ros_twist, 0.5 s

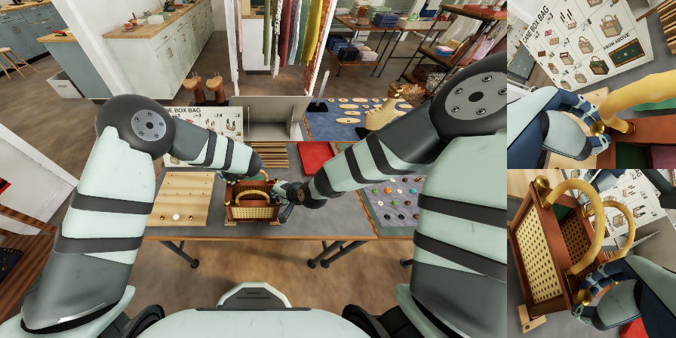R 424 -90 146, 0 -1 -100, 88 48 -1, 19, tips 12 24 104, 20 55 105, 5 55 105, -8 34 54. L 514 91 148, 0 0 -100, -78 -63 0, 18, tips 13 -25 104, 20 -55 105, 5 -57 105, -8 -33 53. Base. Head 0 50. Camera 131 -1 682, 64 0 -77, 0 -100 0

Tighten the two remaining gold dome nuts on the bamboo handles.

right_twist: {linear: {x: 0.000, y: 0.000, z: 0.001}, angular: {x: 0.00, y: -0.01, z: -0.19}}
right_gripper: {position: 0.000}
right_thumb: {thumb_x: 0.003, thumb_y: 0.035, thumb_z: -0.012}
right_index: {index_x: -0.002, index_y: -0.020, index_z: -0.006}
right_middle: {middle_x: -0.002, middle_y: -0.019, middle_z: -0.006}
right_ring: {ring_x: 0.000, ring_y: 0.000, ring_z: -0.004}
left_twist: {linear: {x: -0.001, y: 0.000, z: 0.000}, angular: {x: 0.00, y: 0.00, z: -0.19}}
left_gripper: {position: 0.000}
left_thumb: {thumb_x: 0.004, thumb_y: -0.034, thumb_z: -0.013}
left_index: {index_x: -0.002, index_y: 0.009, index_z: -0.004}
left_middle: {middle_x: 0.000, middle_y: 0.010, middle_z: -0.007}
left_ring: {ring_x: 0.000, ring_y: 0.000, ring_z: -0.006}
cmd_vel: {linear: {x: 0.000, y: 0.000}, angular: {z: 0.000}}
head: {pan: 0.00, tilt: 0.00}
